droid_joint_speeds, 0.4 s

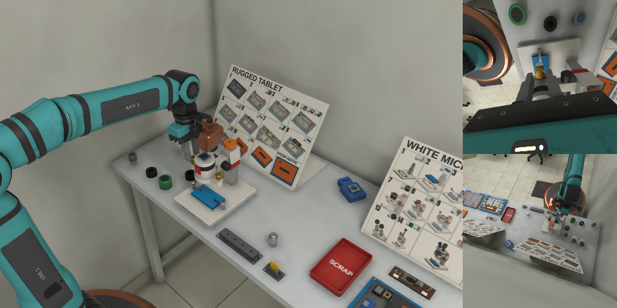R joints -12 -10 113 -4 77 92, 541 92 168, 0 -7 -100, 98 19 -1, 25. Base. Camera 28 -745 934, 49 61 -62, 77 -64 -3

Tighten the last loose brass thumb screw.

[-0.01, 0.00, 0.00, 0.00, 0.01, -1.85, 0.77, 0.000, 0.000, 0.000]
